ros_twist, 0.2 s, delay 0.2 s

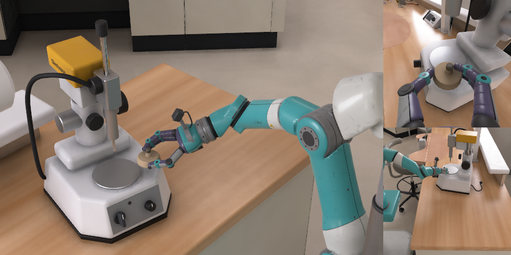R 535 107 151, 55 75 -38, 83 -54 14, 39, tips 0 -29 122, 10 18 121, -10 31 123. Camera -337 886 1048, 56 -59 -58, -73 -68 -1

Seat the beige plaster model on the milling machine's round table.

twist: {linear: {x: 0.063, y: 0.087, z: -0.018}, angular: {x: 0.00, y: 0.00, z: 0.00}}
gripper: {position: 0.025}
thumb: {thumb_x: 0.000, thumb_y: 0.000, thumb_z: 0.000}
index: {index_x: 0.000, index_y: 0.000, index_z: 0.000}
middle: {middle_x: 0.000, middle_y: 0.000, middle_z: 0.000}
